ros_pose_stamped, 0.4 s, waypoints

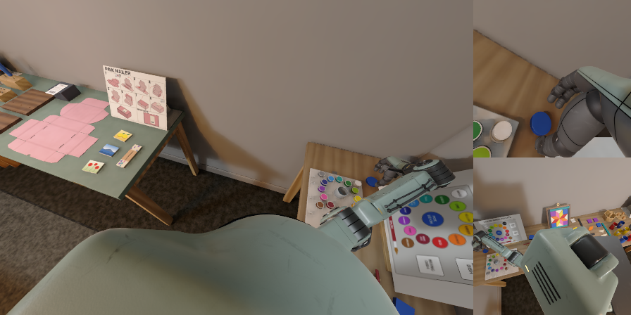R 745 -345 75, -1 -2 -100, 100 1 -1, 66, tips 19 13 148, 31 99 150, 8 99 150, -13 48 80. Base. Camera 92 36 765, 49 29 -82, 51 -86 0
pose: {position: {x: 0.7455, y: -0.3449, z: 0.0750}, orientation: {x: 0.702, y: 0.712, z: -0.011, w: 0.005}}
gripper: {position: 0.0662}
thumb: {thumb_x: 0.0190, thumb_y: 0.0134, thumb_z: 0.1483}
index: {index_x: 0.0308, index_y: 0.0985, index_z: 0.1498}
middle: {middle_x: 0.0084, middle_y: 0.0987, middle_z: 0.1498}
ring: {ring_x: -0.0134, ring_y: 0.0483, ring_z: 0.0796}
base: {forward: 0.0000, left: 0.0000, turn_left: 0.000}

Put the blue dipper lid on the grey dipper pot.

pose: {position: {x: 0.7600, y: -0.3574, z: 0.0449}, orientation: {x: 0.694, y: 0.720, z: -0.002, w: 0.002}}
gripper: {position: 0.0658}
thumb: {thumb_x: 0.0194, thumb_y: 0.0133, thumb_z: 0.1480}
index: {index_x: 0.0304, index_y: 0.0987, index_z: 0.1503}
middle: {middle_x: 0.0084, middle_y: 0.0988, middle_z: 0.1498}
ring: {ring_x: -0.0134, ring_y: 0.0483, ring_z: 0.0797}
base: {forward: 0.0001, left: 0.0000, turn_left: 0.000}
